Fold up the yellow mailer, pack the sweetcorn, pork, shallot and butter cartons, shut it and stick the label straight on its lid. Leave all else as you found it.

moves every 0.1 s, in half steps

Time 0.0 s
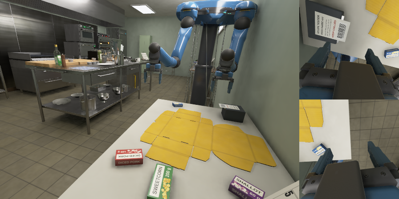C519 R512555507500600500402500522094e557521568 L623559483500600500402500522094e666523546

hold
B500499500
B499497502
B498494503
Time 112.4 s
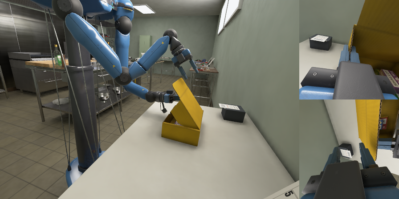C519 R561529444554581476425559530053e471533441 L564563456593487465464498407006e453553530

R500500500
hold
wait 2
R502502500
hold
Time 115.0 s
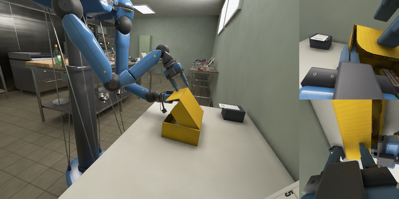C519 R552548448553582478424557531052e457542440 L564564456593487465464498407006e453553531

hold
hold
hold
L494502503
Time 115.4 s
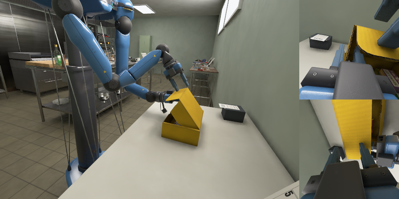C519 R552548448553582478424557531052e457542440 L564564456593488465464498407026e453553530

L461506519
L429512536499500504474
L436524553489496518500
L460534565477490532500
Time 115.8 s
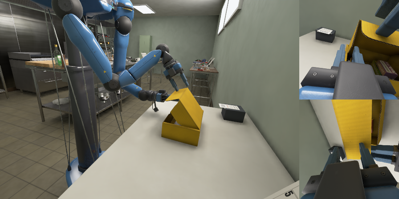C519 R552548448553582478424557531052e457542440 L552568466594495467467488406015e445551540

L480540564468486542500
L491540556465484546500
L492538546466484548500
L490534534470488550500
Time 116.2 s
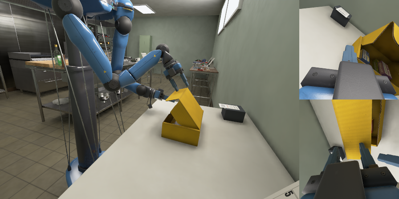C519 R552548448553582478424557531053e457542440 L549576477595522476488456411000e438549546

L504522513479492544500
L523506494486494539500
L534502486490496536500
L554500483484496537500
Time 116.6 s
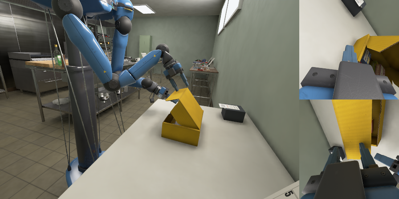C519 R552548448553582478424557531053e457542440 L554578477586546476506445417000e439550541

L576494481476496539500
L580490479464500539500
L569492478453502536500
L549490476446508531500
